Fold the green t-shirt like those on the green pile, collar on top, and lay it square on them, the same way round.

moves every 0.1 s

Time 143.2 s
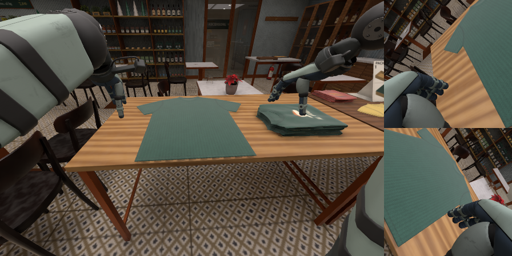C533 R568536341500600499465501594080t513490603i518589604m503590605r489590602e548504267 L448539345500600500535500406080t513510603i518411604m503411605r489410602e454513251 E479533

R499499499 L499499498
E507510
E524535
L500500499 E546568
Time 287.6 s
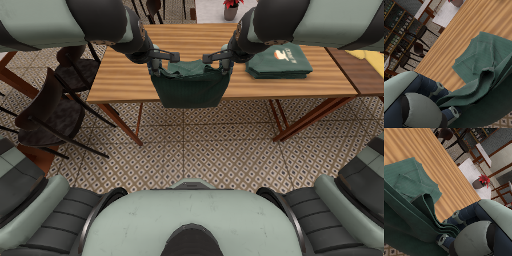C563 R526575342500600500497500600000t513539601i519549606m503546605r490542603e577509278 L473575341500600499502499400000t514463602i519450606m503451605r490457602e421509279 E500563

R499499514 L500499513
R499499507 L500499508
hold
hold
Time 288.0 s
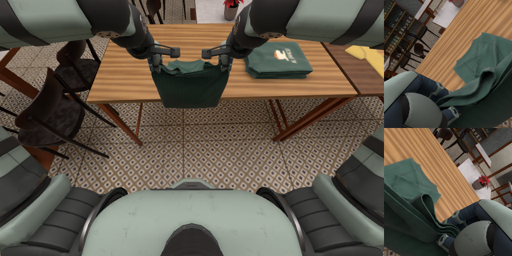C563 R525575345500600500497500600000t513539601i519549606m503546605r490542603e576509280 L473575345500600500502500400000t514463602i519450606m503451605r490457602e422510281 E500563

R500499498
hold
hold
R500500500
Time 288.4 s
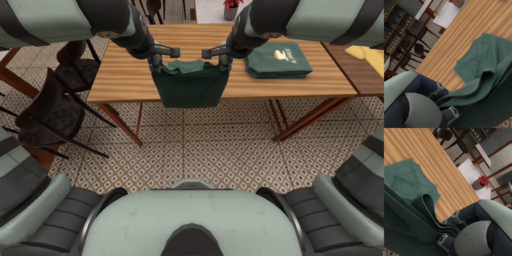C563 R525575346500600500498500600000t513539601i519549606m503546605r490542603e576510280 L473575345500600500502500400000t514463602i519450606m503451605r490457602e421510281 E500563

hold
hold
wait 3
B501500500
B507500500
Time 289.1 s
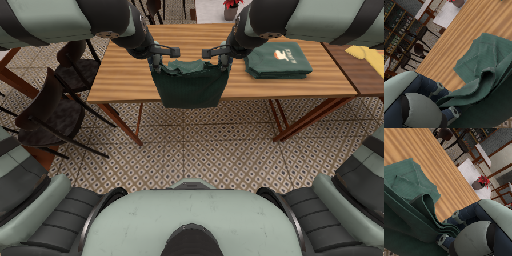C563 R525575346500600500498500600000t513539601i519549606m503546605r490542603e576510281 L473575345500600500502500400000t514463602i519450606m503451605r490457602e421510282 E500563

B519500500
B531501500
B540501500
B546501500
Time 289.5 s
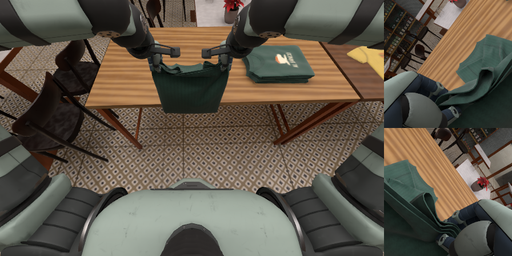C563 R525575346500600500498500600000t513539601i519549606m503546605r490542603e576510282 L473575345500600500502500400000t514463602i519450606m503451605r490457602e421511283 E500563

B548501500
B546501499
B539501499
B530501500
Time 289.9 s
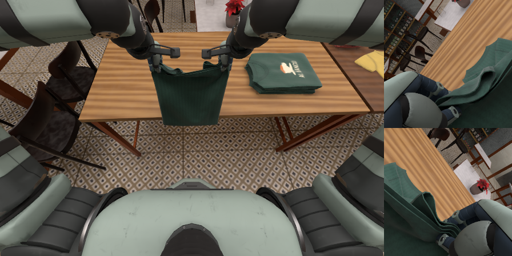C563 R525575345500600500498500600000t513539601i519549606m503546605r490542603e576509279 L473575344500600499502499400000t514463602i519450606m503451605r490457602e421510280 E500563

B518500500
hold
hold
hold
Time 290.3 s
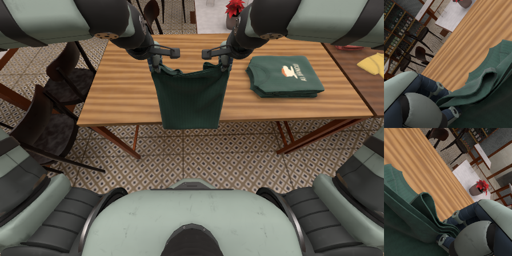C563 R525575345500600500498500600000t513539601i519549606m503546604r490542603e576509279 L473575344500600500502500400000t514463602i519450606m503451605r490457602e421510280 E500563

hold
hold
hold
hold
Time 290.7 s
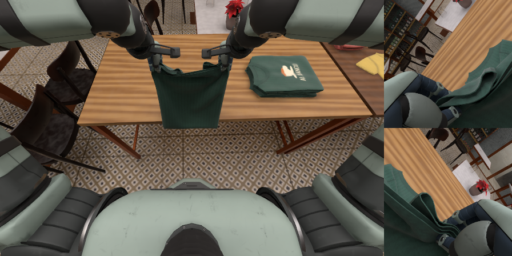C563 R525575346500600500498500600000t513539601i519549606m503546604r490542603e576510280 L473575345500600500502500400000t514463602i519450606m503451605r490457602e422510281 E500563

hold
hold
hold
hold
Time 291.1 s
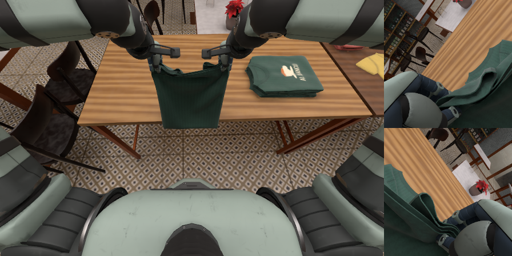C563 R525575346500600500498500600000t513539601i519549606m503546604r490542603e576510281 L473575345500600500502500400000t514463602i519450606m503451605r490457602e421510282 E500563

hold
hold
hold
R500502504 L500502504
